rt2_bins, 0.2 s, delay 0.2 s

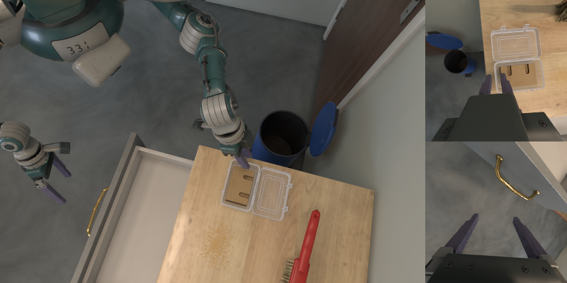R 318 -254 806, 34 -6 -94, 88 -33 34, 80. L 535 227 917, 32 22 -92, 70 -71 7, 20. Camera 683 42 1643, -31 17 -94, 49 87 0

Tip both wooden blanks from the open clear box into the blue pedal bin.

0 128 128 128 128 128 128 0 128 127 127 127 130 130 191
